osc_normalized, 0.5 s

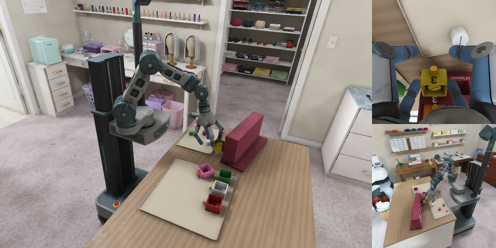R 483 11 77, 29 -6 -95, 80 56 21, 78, tips 0 -48 157, 48 0 158, 0 49 158, -49 0 158. Base. Camera 765 -961 744, -35 79 -50, 90 43 5

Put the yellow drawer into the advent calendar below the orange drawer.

[0.052, -0.009, -0.079, -0.019, -0.101, -0.002, 0.21, 0.000, 0.000, 0.000, 0.000, 0.000, 0.000, 0.000, -0.004, -0.006, 0.006, 0.000, -0.003, 0.000, 0.000, 0.000]
